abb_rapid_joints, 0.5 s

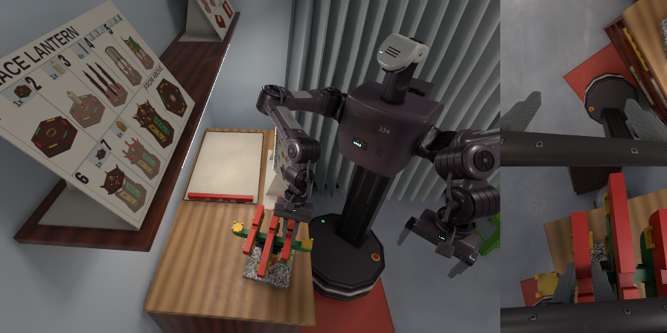R joints 110 19 -101 86 -68 3 -49, 580 -12 1048, 37 20 -91, 48 -88 0, 19. L joints 158 37 -148 95 -83 48 124, 457 305 1178, 1 0 -100, 0 -100 0, 110. Torso joints 710. Base. Camera 978 246 1806, -49 -53 -69, -71 70 -3
T_ROB_R: MoveAbsJ [109.5,19.3,-100.7,86.5,-68.2,3.0,-49.4], vmax, fine, tool0;
T_ROB_R: g_MoveTo 19.3;
T_ROB_L: MoveAbsJ [158.5,36.9,-147.8,94.9,-82.8,47.8,123.9], vmax, fine, tool0;
T_ROB_L: g_MoveTo 110.0;
Set_torso [709.8];
Set_base [0.0,0.0,0.0];

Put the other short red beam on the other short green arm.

T_ROB_R: MoveAbsJ [108.2,19.4,-101.2,86.8,-67.3,1.9,-49.4], vmax, fine, tool0;
T_ROB_R: g_MoveTo 0.3;
Set_base [0.0,-0.1,0.0];
